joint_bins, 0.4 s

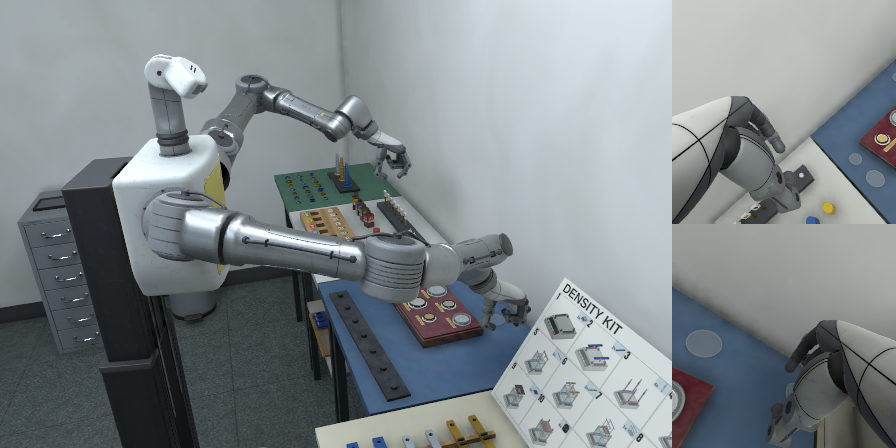R joints 76 36 -84 67 -124 48 -121, 763 -81 70, 2 1 -100, 100 8 2, 27, tips 15 21 122, 17 80 124, 7 47 79, -11 43 71. L joints 63 98 -68 129 64 -52 59, 580 410 293, 0 0 -100, -100 2 0, 14, tips 16 -29 123, 18 -72 124, 7 -47 80, -11 -44 71. Torso joints 777. Base. Camera 335 -1167 851, 4 91 -40, 100 -7 -6

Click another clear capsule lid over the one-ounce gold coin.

122 128 131 95 147 112 94 66 128 128 128 128 128 128 128 128 128 128 128 128 128 128 128 128 128 128 128 36 128 128 128 128 128 128 128 128 128 128 128 128 128 128 128 128
